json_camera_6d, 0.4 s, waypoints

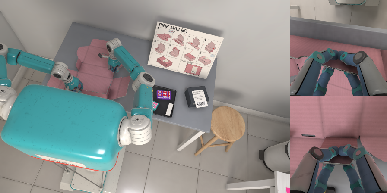R -197 -173 1382, -11 52 85, 82 -44 38, 3, tips 0 -8 123, 8 0 123, 0 9 123, -10 0 123. L -398 -38 1300, 22 46 86, -80 59 -12, 1, tips 0 5 122, 6 0 122, 0 -9 122, -9 0 120. Base. Camera 1256, 10 -42 -90
{"right": {"position": [-0.197, -0.173, 1.382], "rotation": [-0.568, -0.734, 0.373, 0.815, -0.440, 0.378], "gripper": 0.003, "thumb": [0.000, -0.008, 0.123], "index": [0.008, 0.000, 0.123], "middle": [0.000, 0.009, 0.123], "ring": [-0.010, 0.000, 0.123]}, "left": {"position": [-0.398, -0.038, 1.300], "rotation": [0.563, 0.659, -0.499, -0.797, 0.592, -0.119], "gripper": 0.001, "thumb": [0.000, 0.005, 0.122], "index": [0.006, 0.000, 0.122], "middle": [0.000, -0.009, 0.122], "ring": [-0.009, 0.000, 0.120]}, "base": [0.000, 0.000, 0.000]}

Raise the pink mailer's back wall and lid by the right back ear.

{"right": {"position": [-0.202, -0.160, 1.368], "rotation": [-0.560, -0.772, 0.302, 0.823, -0.476, 0.310], "gripper": 0.000, "thumb": [0.000, 0.001, 0.118], "index": [-0.007, 0.000, 0.115], "middle": [0.000, -0.004, 0.115], "ring": [0.003, 0.000, 0.115]}, "left": {"position": [-0.400, -0.037, 1.308], "rotation": [0.569, 0.659, -0.491, -0.796, 0.592, -0.128], "gripper": 0.000, "thumb": [0.000, -0.014, 0.108], "index": [-0.023, 0.000, 0.099], "middle": [0.000, 0.018, 0.101], "ring": [0.014, 0.000, 0.103]}, "base": [0.000, 0.000, 0.000]}
